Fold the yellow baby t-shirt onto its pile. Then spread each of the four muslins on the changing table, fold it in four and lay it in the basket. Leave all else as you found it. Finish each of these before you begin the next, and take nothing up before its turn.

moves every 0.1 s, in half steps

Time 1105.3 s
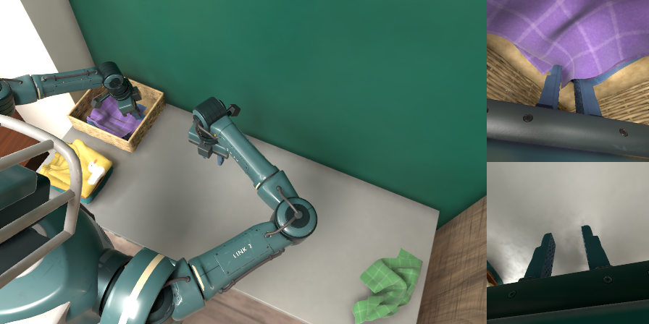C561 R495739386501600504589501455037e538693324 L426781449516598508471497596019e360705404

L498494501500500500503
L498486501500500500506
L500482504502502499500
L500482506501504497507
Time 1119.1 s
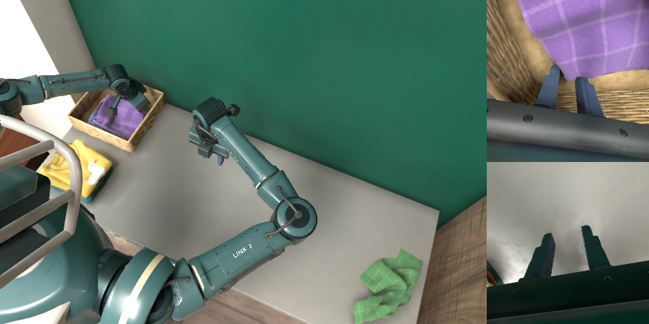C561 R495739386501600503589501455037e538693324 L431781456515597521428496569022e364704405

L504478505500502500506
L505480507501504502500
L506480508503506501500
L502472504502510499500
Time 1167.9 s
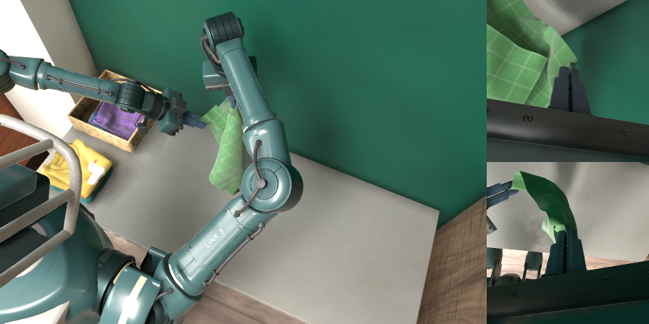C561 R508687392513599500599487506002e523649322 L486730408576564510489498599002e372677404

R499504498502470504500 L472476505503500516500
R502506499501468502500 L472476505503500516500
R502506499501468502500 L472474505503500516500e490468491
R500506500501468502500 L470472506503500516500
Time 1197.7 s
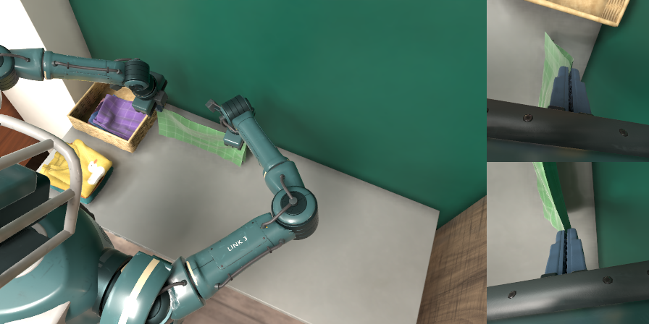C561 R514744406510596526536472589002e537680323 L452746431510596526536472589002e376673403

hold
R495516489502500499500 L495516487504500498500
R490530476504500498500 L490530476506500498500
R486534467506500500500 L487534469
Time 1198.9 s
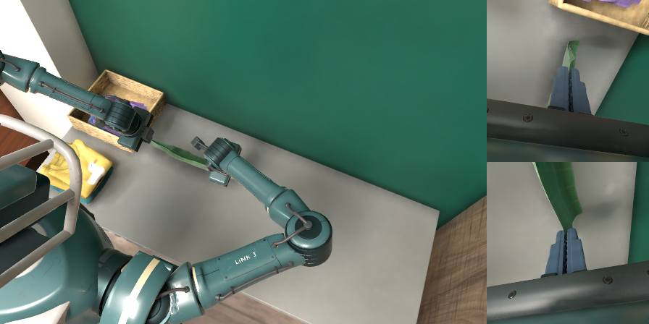C561 R506756384511595530536468588002e544683311 L443757409512595529536469588002e370673403

R478522448502500499500 L479524450504500498500
R479524450504500498500 L480524452504500498500
R482526453 L481526454504500498500e509504501
R483528455502500499500 L481528454
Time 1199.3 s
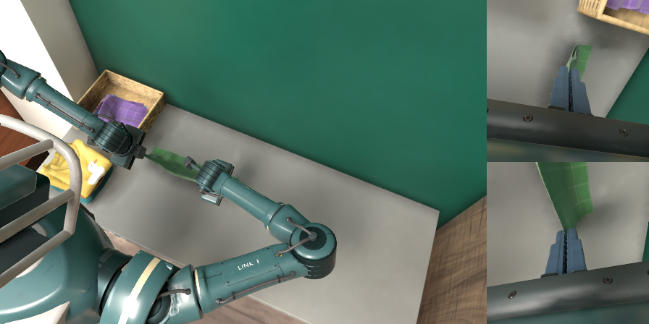C561 R501761373512594532535466587002e546686306 L439763399513594532535466587002e371674403

R482528458504500498500 L484528457502500499500
R482530462504500498500e505512491 L484532461504500498500
R484532463504500498500 L484532463
R485532465 L485532465502500499500
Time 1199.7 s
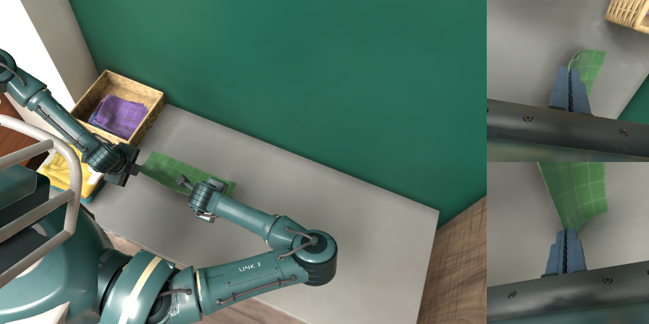C561 R498768365513593534535463586002e547690304 L435769390514593534535463586002e373678404

R486532467 L486534467502500499500
R488534471 L488536472
R488536472 L489536474
R489534474 L490534476
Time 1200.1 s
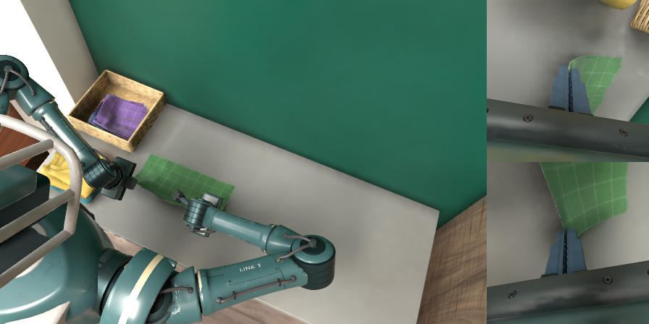C561 R495775358514593535535463586002e547695303 L433777383514593535535463586002e376685404

R491532478 L493532477
R495520487 L496520486
L498508496
hold
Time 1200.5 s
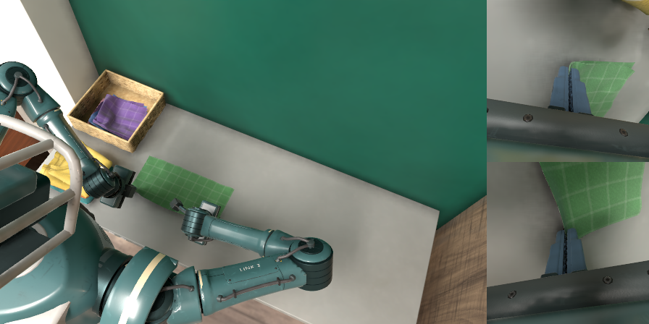C561 R494780355514593534535463586002e547698304 L432782380514593535535463586002e378689404

R500500500
R500500500502500499510 L500500500500500500510
R500502500500500500507 L500500500500500500507
R501502497498500501506 L500500500498500501508
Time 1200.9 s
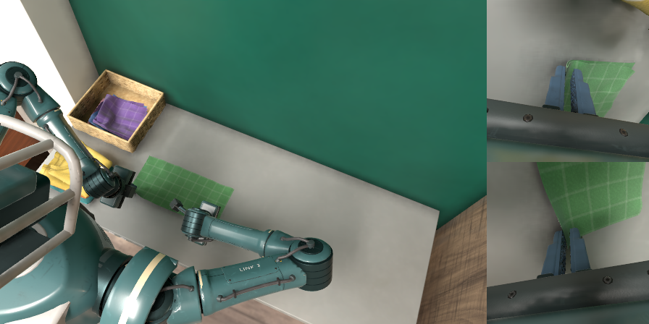C561 R494780355514593534535463586008e547698304 L432782380514593534535463586008e378689404

R499500498496500502500 L499502498496500502500e502494499
R498500496494500502505 L498502496494500502504
R496500491493500503500 L495500489493500503500
R493500483493500503500 L493498483493500503500
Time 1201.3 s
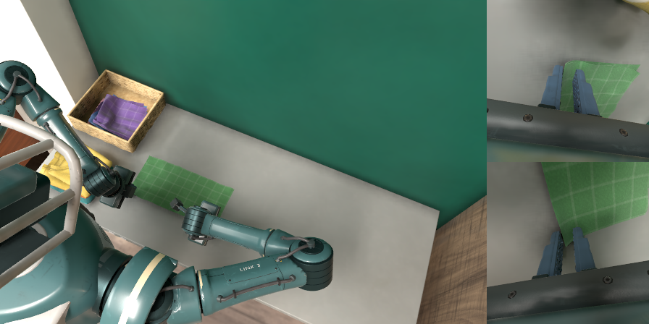C561 R493780353512595530536468588016e547698304 L431782379512595530535467588015e378688404

R490500476491500504500e502492499 L490500476491500504500
R490500472487500505503e500490500 L488500472489500505503
R490500476487500505500 L487500475487500505500
R492496482487500505506 L492496482485500506505
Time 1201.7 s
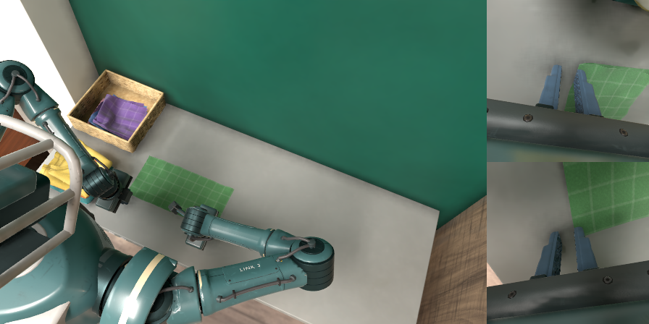C561 R491780348508597522537477590023e547696303 L428782373509597522536477590022e378688405

R496478491483500507500 L498476490483500507500
R502456499481500506506 L499456498482500508507
R501444502483500505500 L500444500482500508500
R501444502485500506500 L501444502485500506500
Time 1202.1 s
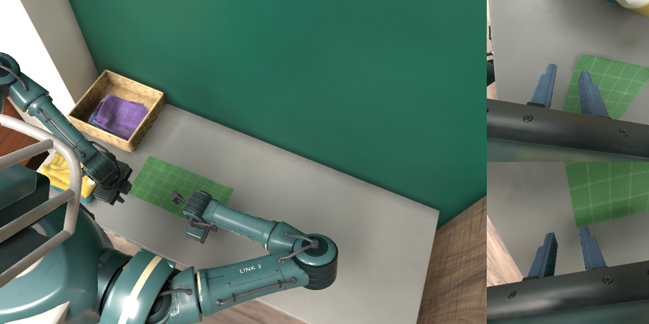C561 R491770347504599510537490592031e547690303 L428772373504600509537490592030e373682404

R500460506489502505500 L503462503493498503500
R502478510493506503504 L505484502498494501505e499484498
R504490514497510503500 L507494501499490498500
R503492518499514503500 L510496498499486498500
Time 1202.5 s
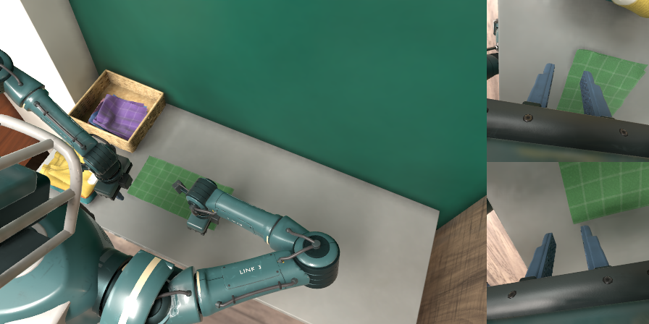C561 R491765350501600505543495590035e547687303 L430768373503600507532492594035e372678404

R502492521499520503500e495492513 L514496496497482497500
R504494524499524503500e494492516 L518496497497478497504
R503494527499526503500e495494515 L518498497498474496500
R502494530499528503504 L520498496498470496500
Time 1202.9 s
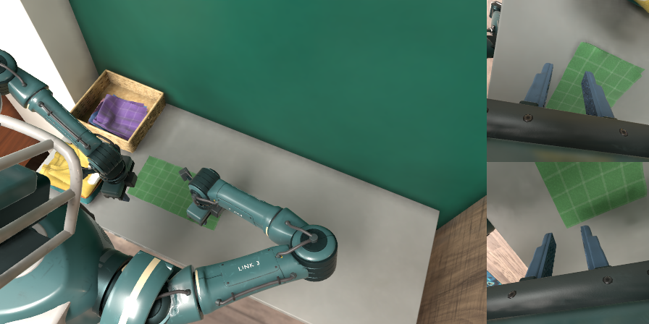C561 R492764355499600504559497581035e546686306 L434767372505600506515494599039e374679404

R501494534499532503500 L522498495498468496500
R501496534499534503500 L524496494498468494503
R501498534499534503500 L526498494496466495500
R501498534499534503500 L526498494496466495500
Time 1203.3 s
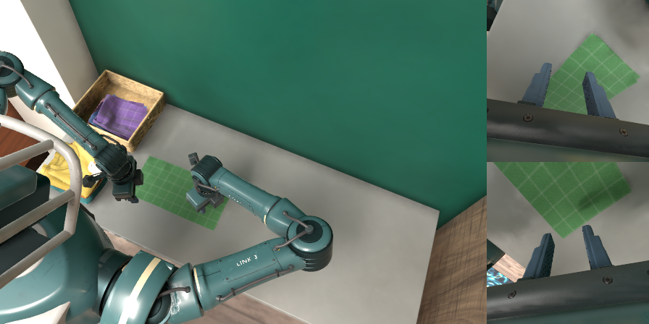C561 R492763363498600503577499564039e544686310 L439767371506600505489496599042e377681404

R501498532499532503500 L523500493497468497500
R499498533499532503500 L524500494497468497500e519502499
R496498532499532503500 L524498494497468497500
R498500531498530501500 L524500494498470496500
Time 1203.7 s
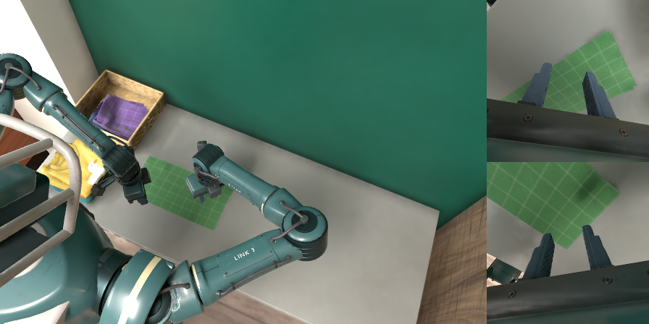C561 R492762370497600502590502543039e542686315 L444766370507600504465498594042e381682403

R495502530496528502500 L522502495499472498500
R493500529496528502503 L520502496497472499503
R491500530496528500500 L521502498497472499500
R487502531496528500500 L523504497497472499500
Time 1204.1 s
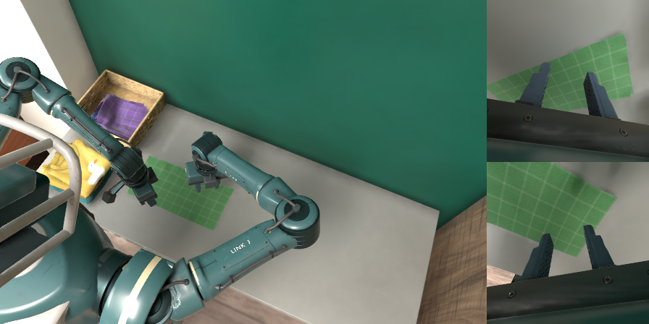C561 R490763376496600499597504523042e539687321 L449767369507600505446500584045e385684403

R485504532496528500500 L523506497497472499500
R484504533494530500500 L522508495500472500500
R481504532494528500500e472498538 L522508495500470500500e526504494
R477504533494528500500 L523510497498470501500e527502491
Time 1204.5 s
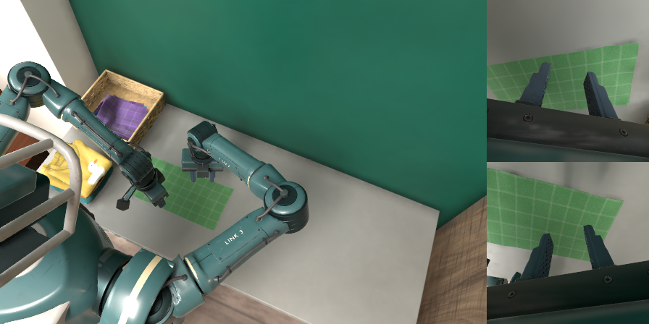C561 R486763383495600496600505501042e534687329 L454769368506600505429500570045e391686401

R476504536495530498500 L523510497498470501500e523508493
R476508536493530499500 L523510497500470500500
R474508535492530497500 L523512497500470500500
R472508536492530497500 L524514496500470500500
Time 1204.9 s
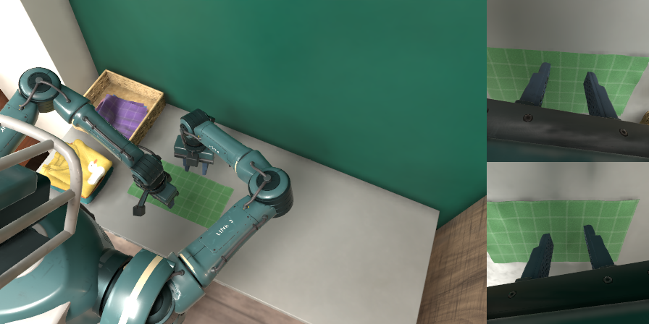C561 R480765391495599491598502478042e527689338 L458771368504600506415500552045e396688399

R470508537492530497500 L524514496500470500500
R474508535494528496500 L523512497500472500500
R483504522497518499500 L514508498500482500500
R494500507
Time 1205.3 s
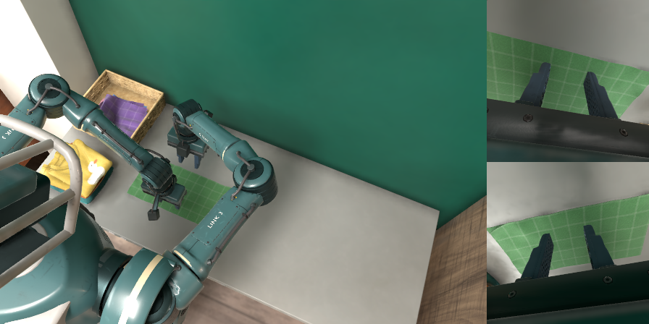C561 R475766397495599487593500462042e519691345 L462774367502600507407500537045e400691398

R500500500500500500500
hold
hold
L500510500498500501500
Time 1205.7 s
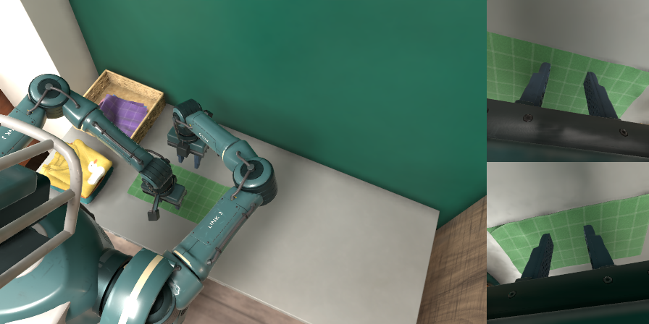C561 R475766397495599487593500462042e519691345 L462774367502600506407500537045e400691398

L497522499496500502500
L497526499496500502500
L497526499496500502500
L497526497494500502500
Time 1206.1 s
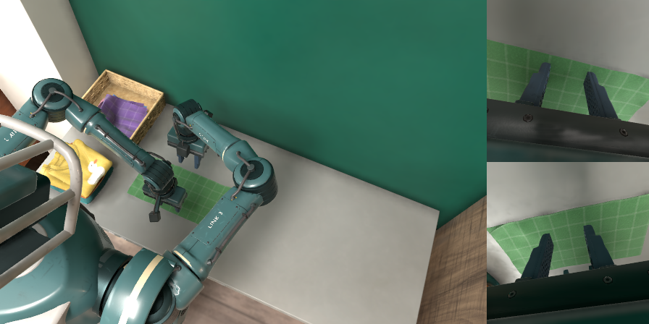C561 R475766397495599487593500462042e519691345 L462779367501600503407500537045e401695397

L497526499
L498526501496500502500e503514497
L499524498496500502500e505512496
L499516498e500506500
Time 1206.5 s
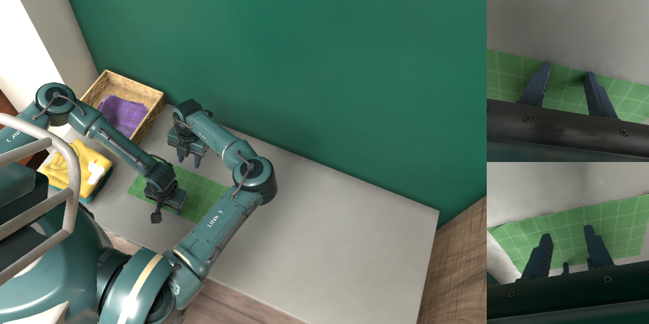C561 R475766397495599487593500462042e519690345 L461784366500600501407500537045e401698397

hold
L497506499498500501500
hold
L497506499498500501490
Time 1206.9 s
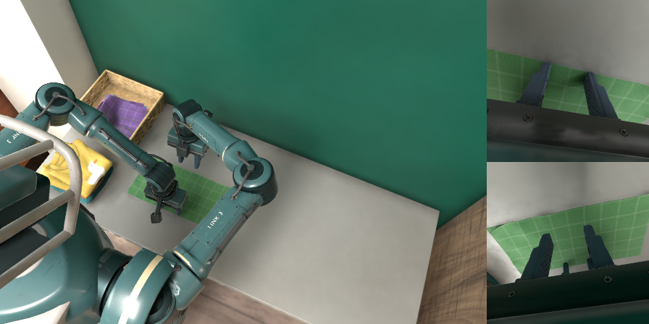C561 R475766397495599487593500462042e519691345 L461784366500600500407500537045e401698397

L498506501500500500490
L501506502500500500490
L501506502498500501493
L499506503498500501490
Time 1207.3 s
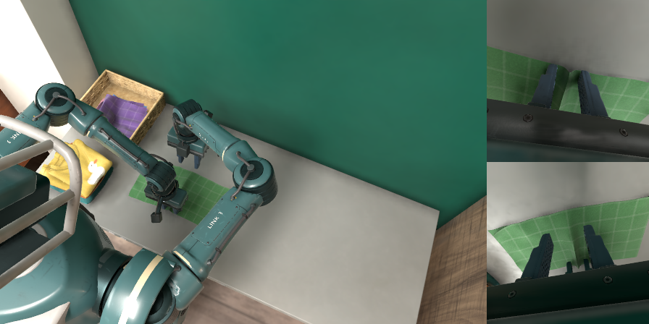C561 R475766397495599487593500462042e519691345 L462784367500600500407500537025e401698397

L499506503500500500500
L499506503500500500497
hold
L499506503500500500495
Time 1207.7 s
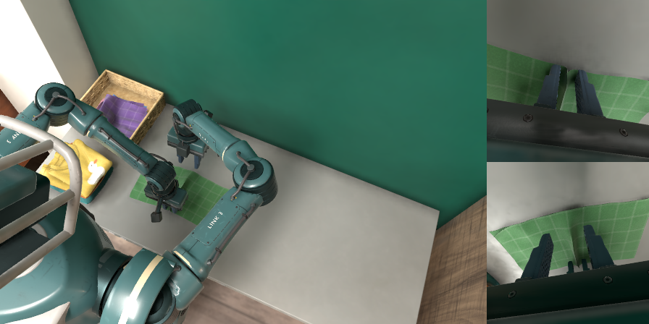C561 R475766397495599487593500462042e519691345 L462784367500600500407500538017e401698397

hold
L501506502500500500494
L502508504
L499508503500500500497
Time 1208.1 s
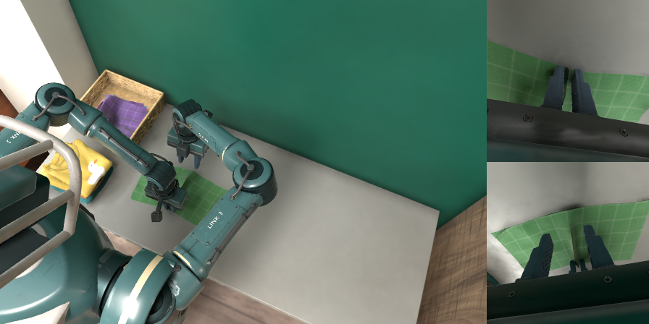C561 R475766397495599487593500462042e519691345 L462784367500600500407500538009e401698397

L499508503
L499508503500500500497
hold
L499508503
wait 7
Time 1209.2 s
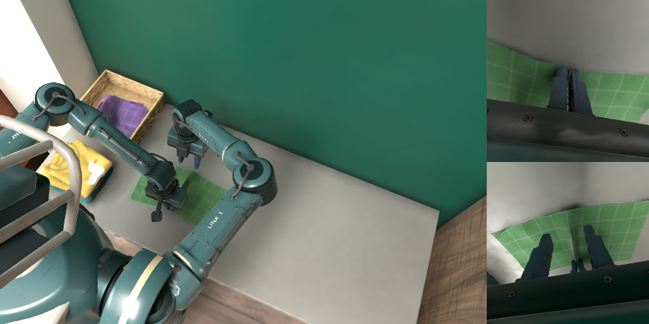C561 R475766397495599487593500462042e519691345 L462784367500600500407500538004e401698397

hold
hold
hold
hold
hold
hold
hold
hold
hold
hold
hold
hold
hold
hold
hold
hold
hold
hold
hold
hold
hold
hold
hold
hold
hold
hold
hold
hold
hold
hold
hold
hold
hold
hold
hold
hold
hold
hold
hold
hold
hold
hold
hold
L500508504
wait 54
L499486503502500499500
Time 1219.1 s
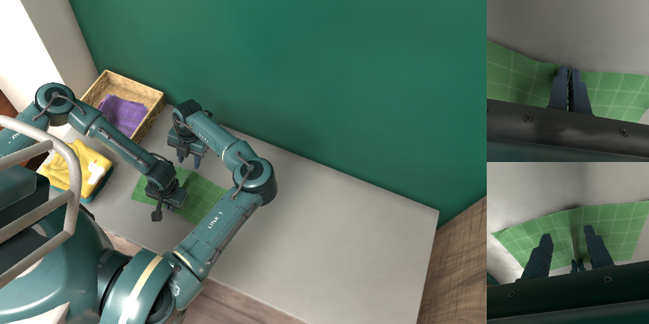C561 R475766397495599487593500462042e519691345 L462784367500600500407500538004e401698397

L500464504506500498500
L501452502507500497500
L501456502506500498500
L501466502504500498500
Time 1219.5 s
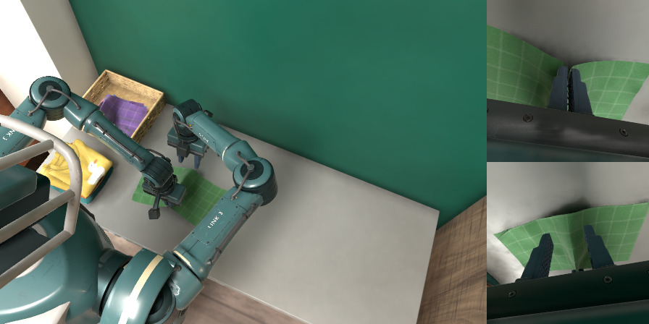C561 R475766397495599487593500462042e519691345 L462776368502600504407500538004e400693398

L500472500504500498500
L500480500e500482500
L500488500503500501500e502486499
Le502494499
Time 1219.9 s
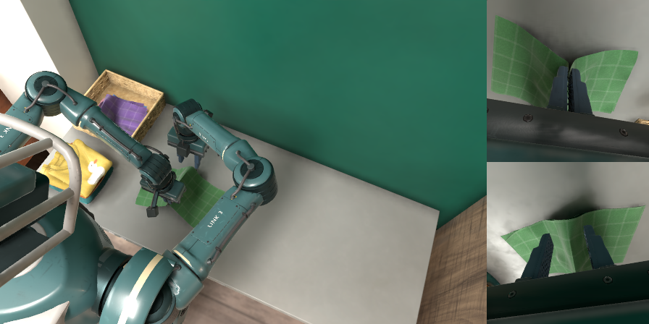C561 R475766397495599487593500462042e519690345 L462771368502600507407500538004e399689398

L500500500500500500500
hold
hold
hold
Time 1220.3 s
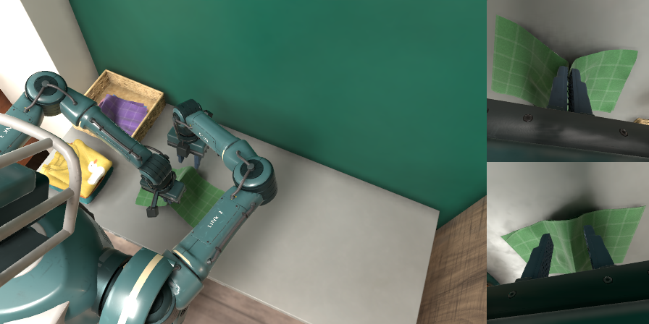C561 R475766397495599487593500462042e519690345 L462771368502600507407500538004e399689398

L501488502509500496500
L502474504517500493500
L501470502518500492500
L501474502517500493500
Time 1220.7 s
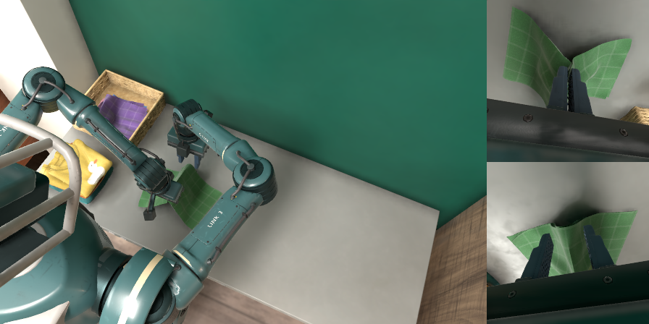C561 R475766397495599487593500462042e519690345 L462766369507598517407500538004e400685397

L501478502515500494500
L501482502511500495500e506476493
L501488502507500497500
L501492502506500500500
